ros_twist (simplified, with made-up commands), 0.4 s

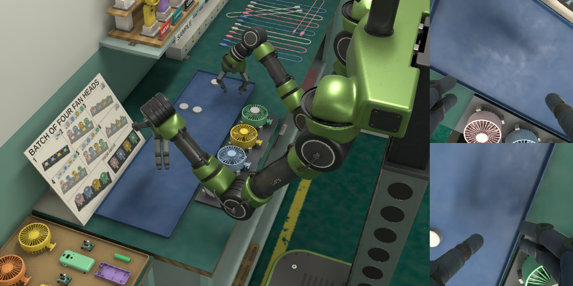R 522 -375 90, -1 1 -100, -93 -38 0, 41, tips 0 -30 146, 12 28 147, -12 28 147. L 581 103 167, 0 0 -100, 42 -91 0, 103, tips 0 61 146, 12 -59 146, -12 -59 147. Base. Camera -18 1197 1348, 27 -68 -68, -93 -37 0

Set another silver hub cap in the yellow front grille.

right_twist: {linear: {x: 0.183, y: -0.171, z: -0.050}, angular: {x: -0.02, y: -0.01, z: 0.07}}
right_gripper: {position: 0.041}
right_thumb: {thumb_x: 0.000, thumb_y: 0.000, thumb_z: 0.000}
right_index: {index_x: 0.000, index_y: 0.000, index_z: 0.000}
right_middle: {middle_x: 0.000, middle_y: 0.000, middle_z: 0.000}
left_twist: {linear: {x: 0.000, y: -0.001, z: 0.000}, angular: {x: 0.00, y: 0.00, z: 0.00}}
left_gripper: {position: 0.103}
left_thumb: {thumb_x: 0.000, thumb_y: 0.000, thumb_z: 0.000}
left_index: {index_x: 0.000, index_y: 0.000, index_z: 0.000}
left_middle: {middle_x: 0.000, middle_y: 0.000, middle_z: 0.000}
cmd_vel: {linear: {x: 0.000, y: 0.000}, angular: {z: 0.000}}
